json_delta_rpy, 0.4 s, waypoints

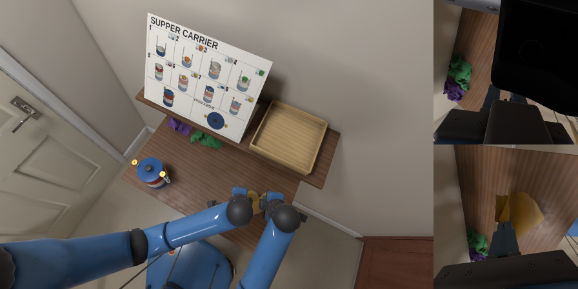R 501 -173 220, 34 15 -93, -88 -31 -37, 2. L 463 -68 220, 36 9 -93, -87 -32 -37, 22. Base. Camera 293 -51 1037, 36 17 -92, 47 -88 2

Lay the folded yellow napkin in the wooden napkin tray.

{"right": {"position": {"x": -0.9, "y": -0.5, "z": 5.0}, "rotation": {"roll": 0.7, "pitch": -0.2, "yaw": -2.4}}, "left": {"position": {"x": -9.7, "y": 33.1, "z": 28.0}, "rotation": {"roll": -1.9, "pitch": 0.1, "yaw": -1.5}, "grip": 0.23}, "base": {"forward": 0.1, "left": 0.0, "turn_left": 0.0}}
